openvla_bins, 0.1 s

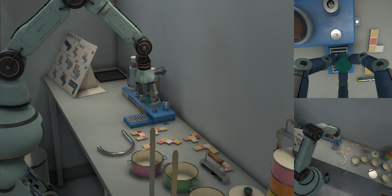R 1 6 1682, 8 91 41, -17 41 -89, 25, tips 0 -21 145, 18 11 145, -17 10 145. Base. Camera 777, 1 -92 -39

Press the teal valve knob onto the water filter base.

136 127 134 126 136 137 17 128 128 128 128 128 128 128 128 128 128 128 128
